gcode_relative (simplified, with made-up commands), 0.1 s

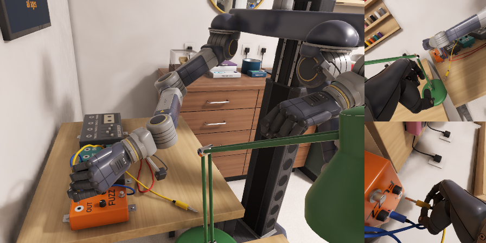R 730 89 111, 77 -52 -38, 56 83 1, 2, tips 18 35 106, 18 58 108, 7 45 62, -10 43 56, -22 42 51. L 325 281 221, 20 -24 -95, -93 25 -26, 14, tips 17 -26 106, 17 -68 108, 6 -43 74, -10 -40 66, -21 -39 59. Base. Camera 760 566 475, -50 -76 -42, -85 53 6

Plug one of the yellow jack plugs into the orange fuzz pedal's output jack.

T1 G91 G1 X0.4 Y0.1 Z-1.4 A0.0 B0.0 C0.0 S0.0
T2 G91 G1 X0.0 Y0.0 Z0.0 A0.0 B0.0 C0.0 S14.3
